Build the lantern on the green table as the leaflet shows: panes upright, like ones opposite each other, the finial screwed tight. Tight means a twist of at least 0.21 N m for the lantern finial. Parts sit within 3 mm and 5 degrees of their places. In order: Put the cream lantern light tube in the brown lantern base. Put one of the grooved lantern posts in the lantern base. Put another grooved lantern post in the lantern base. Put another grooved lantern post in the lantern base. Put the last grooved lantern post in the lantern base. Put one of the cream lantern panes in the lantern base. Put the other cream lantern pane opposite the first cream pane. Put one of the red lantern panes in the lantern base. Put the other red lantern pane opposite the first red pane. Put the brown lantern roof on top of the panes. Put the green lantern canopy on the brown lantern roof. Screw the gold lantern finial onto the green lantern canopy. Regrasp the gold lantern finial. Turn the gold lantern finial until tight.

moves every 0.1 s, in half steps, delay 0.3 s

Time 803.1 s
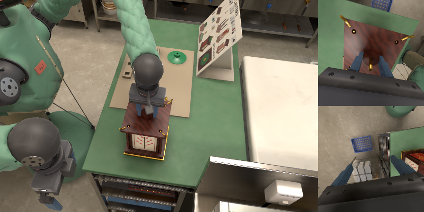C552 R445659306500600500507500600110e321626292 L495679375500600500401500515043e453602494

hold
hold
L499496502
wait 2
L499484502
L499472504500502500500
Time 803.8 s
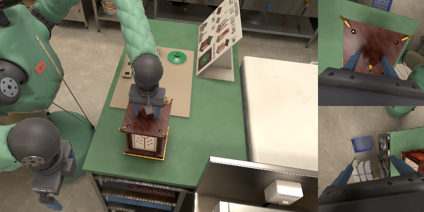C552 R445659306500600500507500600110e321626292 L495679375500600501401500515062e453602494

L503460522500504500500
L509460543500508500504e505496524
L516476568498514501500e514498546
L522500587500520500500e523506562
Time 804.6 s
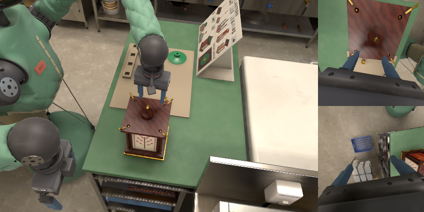C552 R445659306500600500507500600110e321626292 L501673393500600500404500529066e456599511

L526516607500524500500e522522581
L527516605500522500500e519526578
L531516608500524500500e518528580
L531516608501524502500e516530579
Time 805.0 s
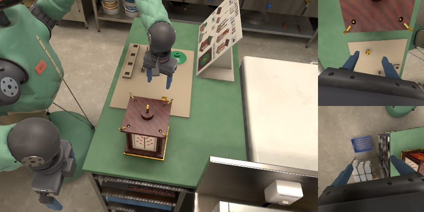C552 R445659306500600500507500600110e321626292 L506677413500600500410500543066e458601527

L527516605502524499500e512530576
L526516605502524499500e508532575
L527514605500522500500e506532575
L528516606500522500500e504536576
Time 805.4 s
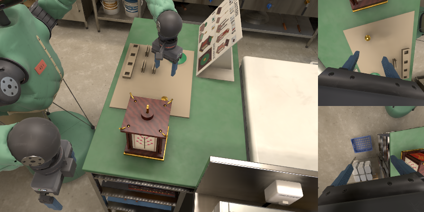C552 R445659306500600500507500600110e321626292 L513681435500600500419500559066e461605547

L529518608500524500500e502536575
L528516606500524500500e500536569
L527514605500524500500e498536568
L528516606502524499500e495540566
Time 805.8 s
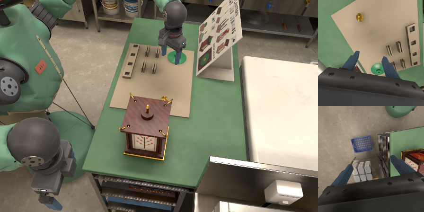C552 R445659306500600500507500600110e321626292 L519685457500600500430500572066e460611567

L528518606502522499500e494540564
L527518603500522500500e493540561
L525524595500522500500e493538554
L521536582500518500500e498540542
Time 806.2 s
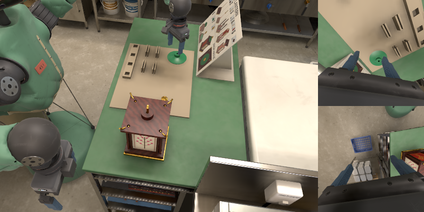C552 R445659306500600500507500600110e321627292 L526689480501600500444500583066e458618584

L515552556502512499500e506538525
L507564529e515534508
L501554510500502500500e518526497
L497536503
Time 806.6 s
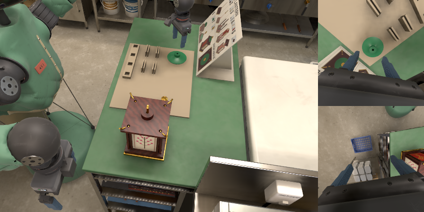C552 R445659306500600500507500600110e321627292 L531696498500600500457500590066e455625598

L496518501
L499506502
L499500502
hold
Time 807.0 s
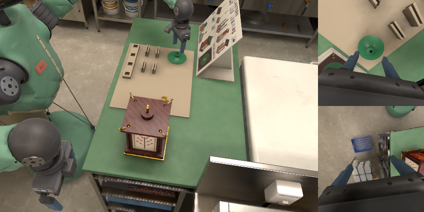C552 R445659306500600500507500600110e321627292 L531707500500600500458500591066e456631600

hold
hold
hold
hold
L500496500
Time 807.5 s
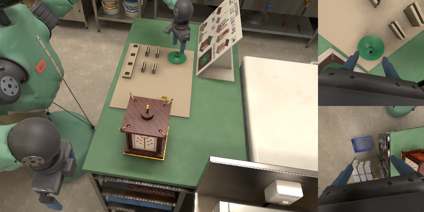C552 R445659306500600500507500600110e321627292 L531708500500600500458500591066e456631600

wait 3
L497508503
L497518503
L497532503
L499542502500500500478
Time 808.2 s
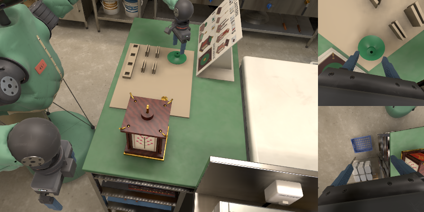C552 R445659306500600500507500600110e321627292 L532708500500600500458500591066e457631600

L499538502e515514489
L499526502
L496508501
hold
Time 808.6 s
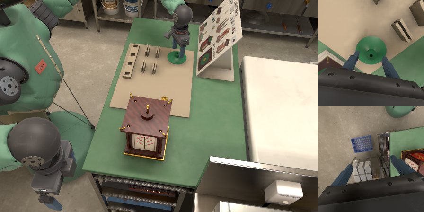C552 R445659306500600500507500600110e321627292 L532716500500600500458500591065e458634600

hold
L499498502500500500460
L499498502500500500460
L499498502500500500490
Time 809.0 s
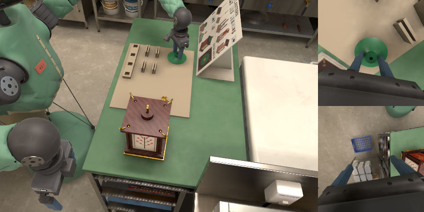C552 R445659306500600500507500600110e321627292 L531718500500600500458500591044e459635600

L499498502500500500490
L499498502500500500490
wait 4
L498486501
L498472499
L493454485
L487442471
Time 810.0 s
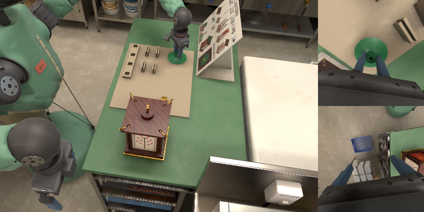C552 R445659306500600500507500600110e321627292 L532718500500600500458500591031e459635600

L482440447e512472457
L477450432e518470442
L474452416e521470433
L473450410e522470428
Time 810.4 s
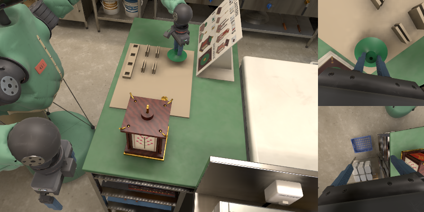C552 R445659306500600500507500600110e321627292 L531710496500600500458500591031e458632598

L472448408e521470425
L471448411e519474425
L470448409e519476423
L473448410e517476419
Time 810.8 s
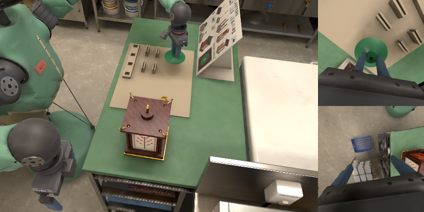C552 R445659306500600500507500600110e321627292 L526700479500600501458499591031e461624586

L472446408e514474416
L471450411e512478417
L470448407e511478413
L470448407e508480410
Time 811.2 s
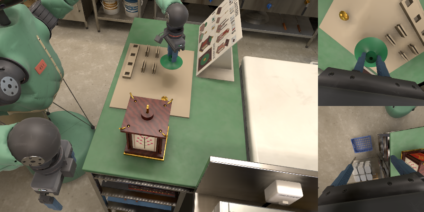C552 R445659306500600500507500600110e321627292 L520689459500600501458500591031e463617571

L472446406e506482408
L472448408e506486408
L471448411e503486407
L470448409e500486404
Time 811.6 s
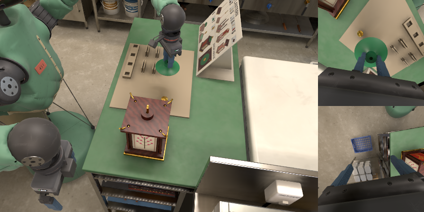C552 R445659306500600500507500600110e321626292 L514679439500600501458499591031e464611555

L471450411e498490404
L470448407e495492399
L470448409e492494398
L473448410e490498398
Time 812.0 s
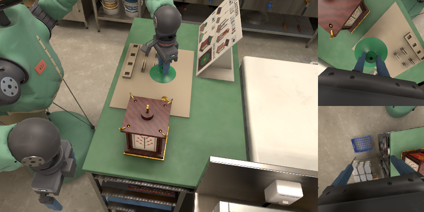C552 R445659306500600500507500600110e321626292 L509668419500600501458499591031e463606538

L473448410e487500395
L471450411e483504394
L471454411e481508391
L474468420e482512401
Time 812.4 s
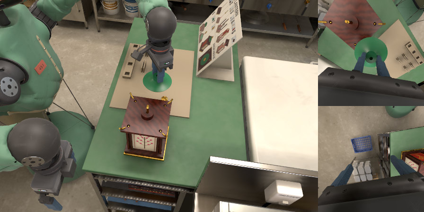C552 R445659306500600500507500600110e321626292 L503657399500600501458499591031e460603519

L481504443
L488538466
L494546487
L498532501
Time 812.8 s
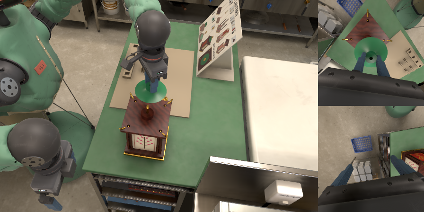C552 R445659306500600500507500600110e321626292 L497649380500600501458499591031e455602500

L497518505
L495508504
L496500501
hold
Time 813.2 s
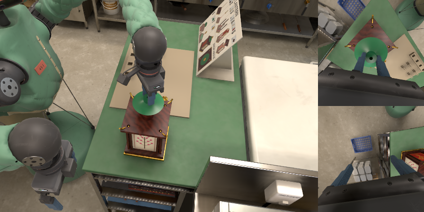C552 R445659306500600500507500600110e322626292 L496657375500600500458500591031e457606496

hold
hold
hold
hold
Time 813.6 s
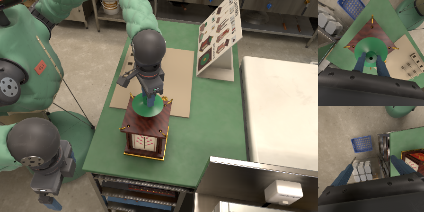C552 R445659306500600500507500600110e321626292 L496658375500600500458500591031e457606496

L497496503
L495496504
hold
hold
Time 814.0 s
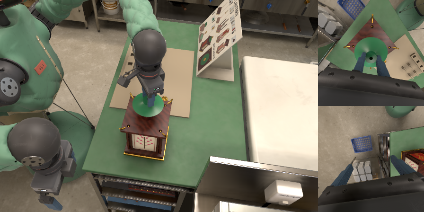C552 R445659306500600500507500600110e321626292 L496658375500600500458500591031e457606497

hold
L499500502
L499504502
L499508502
L497508505e501508483
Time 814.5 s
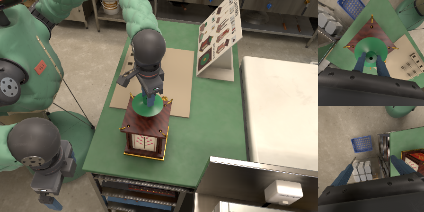C552 R445659306500600500507500600110e321626292 L496658375500600500458500591031e457606497

L497506503e501508483
L497504503
hold
hold
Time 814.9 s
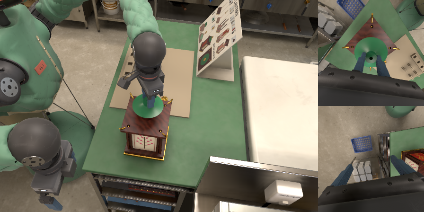C552 R445659306500600500507500600110e321626292 L496661375500600500458500591031e458606497

hold
hold
L497504503
L497512503
L499518502
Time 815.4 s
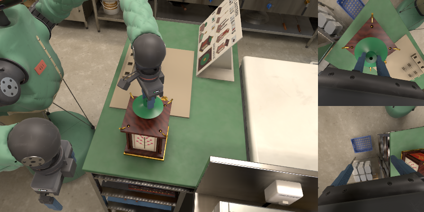C552 R445659306500600500507500600110e321626292 L496662375500600500458500591031e458606497

L498520501
L496522501
L497520503
L497516503
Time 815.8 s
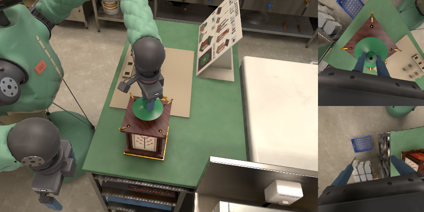C552 R445659306500600500507500600110e321626292 L496665375500600500458500591031e459607497

L499510502
L499504502
hold
hold
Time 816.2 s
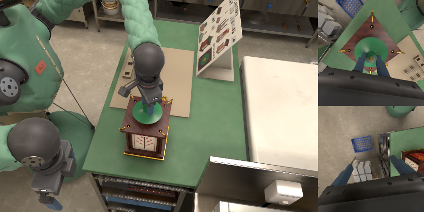C552 R445659306500600500507500600110e321626292 L496670375500600500458500591031e460609498

L499500502500500500520
hold
hold
hold
hold
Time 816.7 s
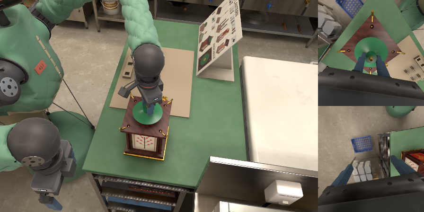C552 R445659306500600500507500600110e321626292 L496670375500600500458500591031e460609498

hold
L497484503e494502481
L497468503
L498446509
L503438518500498500511
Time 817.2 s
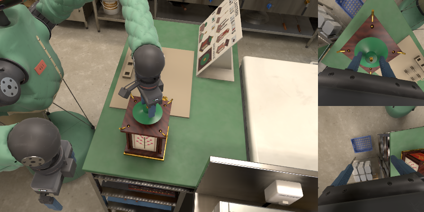C552 R445659306500600500507500600110e321626292 L496670375500600500458500591051e460610498

L513462544500494500500e501492516
L523502570500490500500e511498543
L531534587500488500500e520508561
L532550591500486500500e525516563
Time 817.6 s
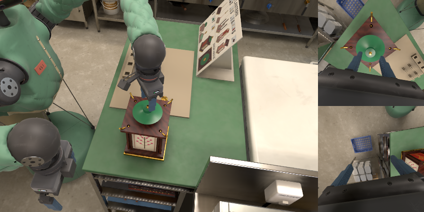C552 R445659306500600500507500600110e321626292 L496661376500600500458500591051e458606498

L529550587500488500500e524518560
L529552587500486500500e523518562
L526552586500488500500e520520559
L529554589500488500500e520522559
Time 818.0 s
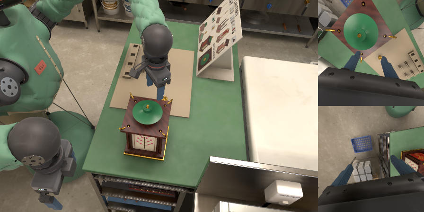C552 R445659306500600500507500600110e321626292 L502666392500600500451500587062e461605513

L528558586500488500500e519526555
L526564578500488500500e521528548
L518578559500492500500e524534530
L512588540500494500500e525538513
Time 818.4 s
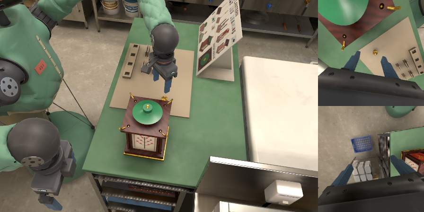C552 R445659306500600500507500600110e321626292 L509678411500600500443500582062e464607529

L504584520e526540496
L500574508e526538488
L499552502e520528483
L497534503
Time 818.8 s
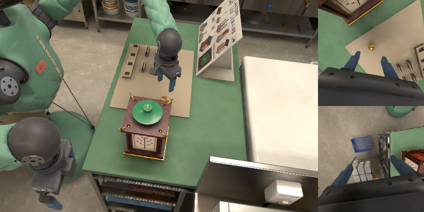C552 R445659306500600500507500600110e321626292 L513695423500600500437500578062e467613539

L497516503
L499506502
L499500502
hold
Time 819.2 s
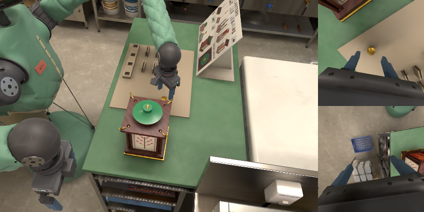C552 R445659306500600500507500600110e321626292 L514708424500600500437500578062e470617539

hold
hold
hold
L498496501
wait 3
